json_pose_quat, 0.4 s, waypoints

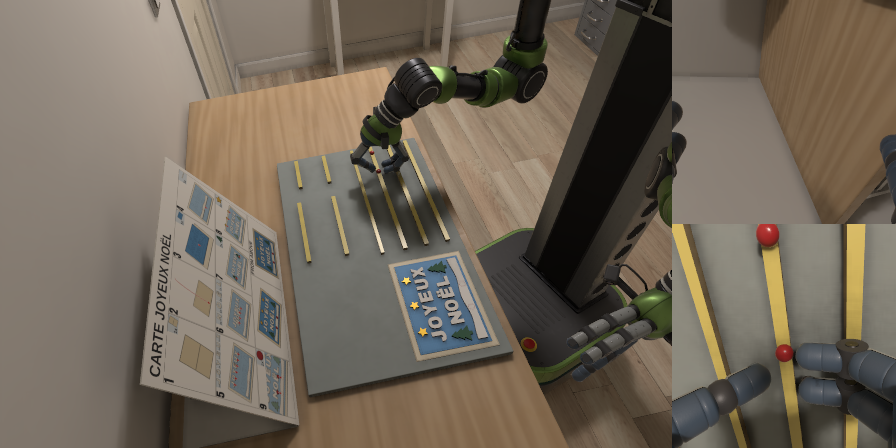R 461 -219 30, 6 -2 -100, -94 34 -6, 15, tips 0 -17 130, 12 16 131, -12 16 130. L 492 370 144, 94 -5 -34, -34 2 -94, 126, tips 0 75 145, 12 -74 147, -12 -74 147. Base. Camera 869 469 776, -25 -61 -76, -88 47 -9
{"right": {"position": [0.461, -0.219, 0.030], "rotation": [0.019, -0.574, 0.818, -0.025], "gripper": 0.015, "thumb": [0.000, -0.017, 0.130], "index": [0.012, 0.016, 0.131], "middle": [-0.012, 0.016, 0.130]}, "left": {"position": [0.492, 0.370, 0.144], "rotation": [0.394, -0.565, 0.594, -0.416], "gripper": 0.126, "thumb": [0.000, 0.075, 0.145], "index": [0.012, -0.074, 0.147], "middle": [-0.012, -0.074, 0.147]}, "base": [0.000, 0.000, 0.000]}

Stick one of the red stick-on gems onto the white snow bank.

{"right": {"position": [0.461, -0.219, 0.021], "thumb": [0.000, -0.016, 0.130]}}
